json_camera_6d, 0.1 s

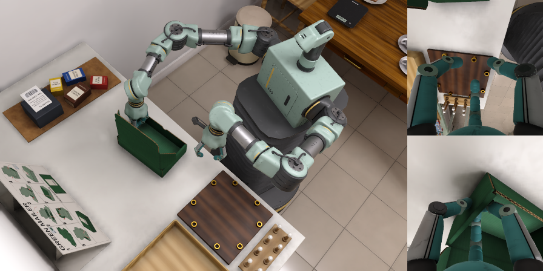R -282 -51 1658, -14 52 84, 81 55 -21, 4, tips 0 -13 145, 5 7 143, -6 6 143. L 21 61 1472, -16 55 82, 13 -81 57, 47, tips 0 31 146, 27 -16 147, -27 -16 147. Base. Camera 1489, 11 -49 -86
{"right": {"position": [-0.282, -0.051, 1.658], "rotation": [0.569, -0.653, 0.499, 0.810, 0.549, -0.206], "gripper": 0.004, "thumb": [0.000, -0.013, 0.145], "index": [0.005, 0.007, 0.143], "middle": [-0.006, 0.006, 0.143]}, "left": {"position": [0.021, 0.061, 1.472], "rotation": [-0.978, -0.199, -0.060, 0.131, -0.813, 0.567], "gripper": 0.047, "thumb": [0.000, 0.031, 0.146], "index": [0.027, -0.016, 0.147], "middle": [-0.027, -0.016, 0.147]}, "base": [0.000, 0.000, 0.000]}

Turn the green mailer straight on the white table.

{"right": {"position": [-0.285, -0.050, 1.658], "rotation": [0.563, -0.656, 0.502, 0.814, 0.544, -0.203], "gripper": 0.000, "thumb": [0.000, -0.014, 0.145], "index": [0.006, 0.007, 0.143], "middle": [-0.007, 0.006, 0.143]}, "left": {"position": [0.021, 0.061, 1.472], "rotation": [-0.978, -0.200, -0.059, 0.132, -0.813, 0.567], "gripper": 0.047, "thumb": [0.000, 0.032, 0.146], "index": [0.027, -0.016, 0.146], "middle": [-0.027, -0.016, 0.147]}, "base": [0.000, 0.000, 0.000]}
